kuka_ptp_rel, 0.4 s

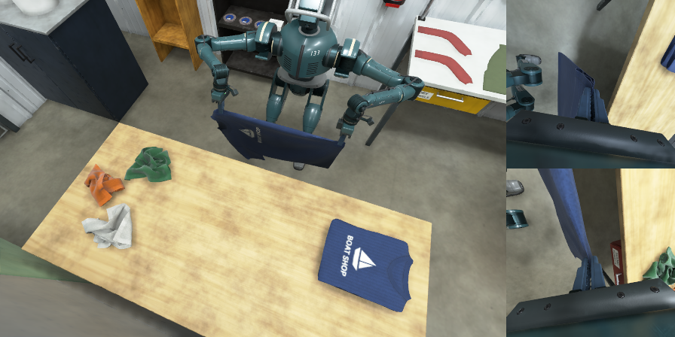R joints 88 68 -75 114 -96 91 -45, 454 -308 948, 27 0 -96, 96 1 27, 4. L joints 100 68 -88 116 87 -88 -42, 447 299 952, 26 0 -97, 97 0 26, 3. Torso joints 309. Base. Camera 1193 174 1936, -43 -19 -88, -35 94 -3

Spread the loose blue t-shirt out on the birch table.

R: PTP_REL {A1 0.03, A2 0.15, A3 0.05, A4 0.19, A5 0.04, A6 0.00, A7 0.04}
R: GRIP(3.6)
L: PTP_REL {A1 0.07, A2 0.09, A3 0.05, A4 0.20, A5 0.02, A6 -0.06, A7 0.11}
L: GRIP(0.0)
SET_base({forward 111.3, left -0.4, turn_left 0.20})
